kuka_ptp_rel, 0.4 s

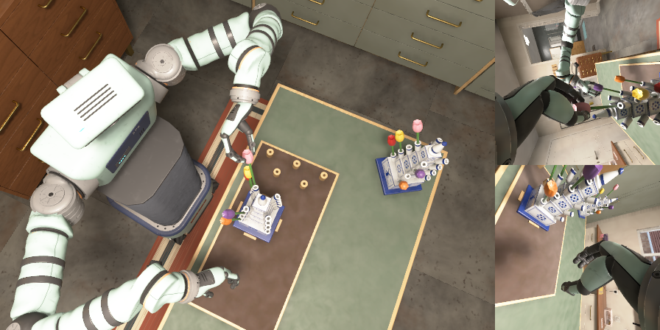R joints 107 81 -66 110 113 -73 12, 552 -190 204, 36 -21 -91, 50 87 0, 41, tips 12 12 105, 18 66 106, 3 66 105. L joints 92 76 -28 119 129 -64 -33, 453 89 332, 72 -38 -58, 36 92 -15, 17, tips 13 -24 104, 18 -53 105, 3 -54 105. Torso joints 148. Base. Camera 590 -129 1102, -15 25 -96, 86 52 0

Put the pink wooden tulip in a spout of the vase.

R: GRIP(41.1)
L: PTP_REL {A1 -0.89, A2 -0.37, A3 -0.23, A4 0.57, A5 -1.29, A6 0.84, A7 -0.16}
L: GRIP(2.5)
